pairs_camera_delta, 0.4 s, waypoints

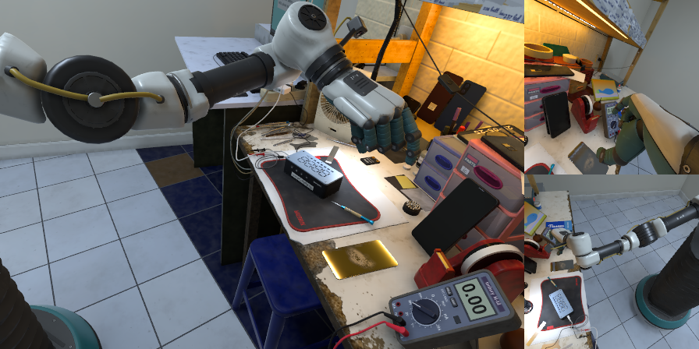R 194 -36 489, 33 80 51, 57 26 -78, 47, tips 15 5 123, 15 89 124, 6 43 74, -10 40 66, -22 39 60. Camera 467, 9 -81 -58

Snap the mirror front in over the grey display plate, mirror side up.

position x=+16 y=+14 z=-21 rotation rx=+15.3 ry=+11.0 rz=+15.4 grip=+1 thumb thumb_x=+0 thumb_y=+0 thumb_z=+0 index index_x=+0 index_y=+0 index_z=+0 middle middle_x=+0 middle_y=+0 middle_z=+0 ring ring_x=+0 ring_y=+0 ring_z=+0 little little_x=+0 little_y=+0 little_z=+0
